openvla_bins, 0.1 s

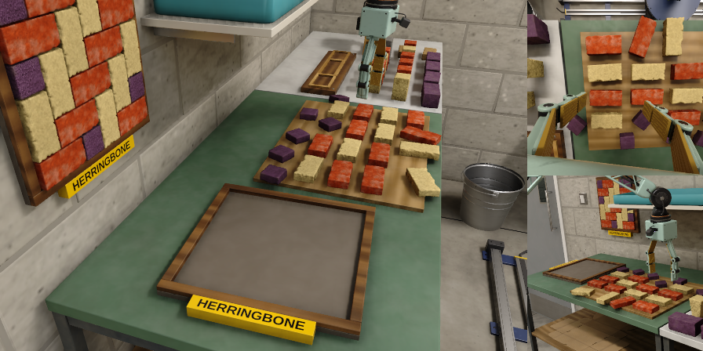R 329 -276 1419, -3 87 49, -46 43 -78, 136. Base. Camera 622, 1 -85 -52

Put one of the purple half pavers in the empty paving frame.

123 120 141 127 138 136 144 128 128 128
